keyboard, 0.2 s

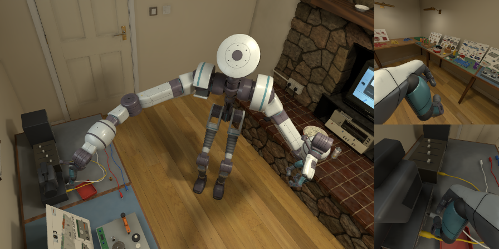R -600 1402 939, -19 85 -50, -36 41 83, 0, tips 25 42 133, 27 69 135, 9 55 82. L 600 1101 814, -58 82 1, 2 0 100, 14, tips 24 -34 133, 26 -83 135, 8 -54 93. Base. Camera 2218, 5 68 73, 100 -7 0

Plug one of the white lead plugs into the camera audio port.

R> a1 f1 s1 L> x1
